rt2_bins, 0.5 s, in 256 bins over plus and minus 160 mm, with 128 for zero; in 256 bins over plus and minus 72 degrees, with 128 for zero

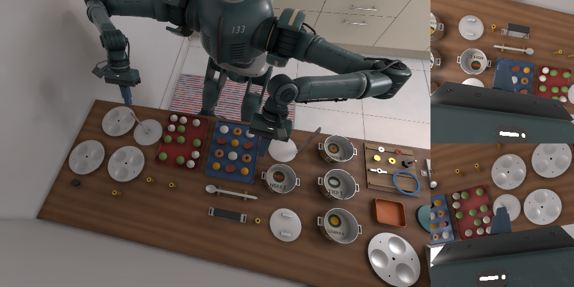R 460 -238 224, 49 13 -86, 24 -97 -1, 0. L 447 291 245, 49 9 -87, 17 -99 0, 0. Base. Camera 680 279 833, -31 -21 -93, -44 90 -6

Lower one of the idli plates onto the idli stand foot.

0 128 128 128 128 128 128 255 128 128 128 128 128 128 255 132 120 121
